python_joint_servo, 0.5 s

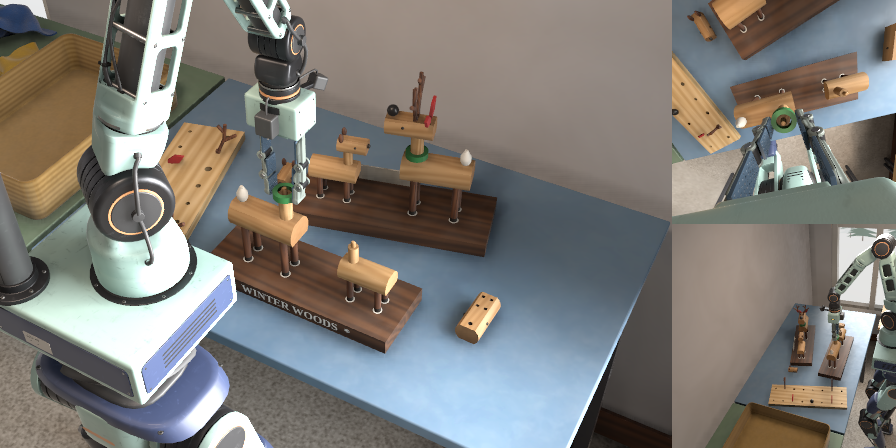R joints 35 14 32 136 -13 35 6, 340 -30 226, -3 0 -100, 2 -100 0, 41. Torso joints 425. Base. Camera -602 -708 1208, 63 38 -68, 51 -86 -2
arm.servo_j([0.612, 0.239, 0.556, 2.377, -0.225, 0.607, 0.104])
arm.gripper.move(0.041)
torso.move(0.425)
base.move(0.000, 0.000, 0.000)

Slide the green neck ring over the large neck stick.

arm.servo_j([0.567, 0.303, 0.513, 2.391, -0.295, 0.539, 0.168])
arm.gripper.move(0.031)
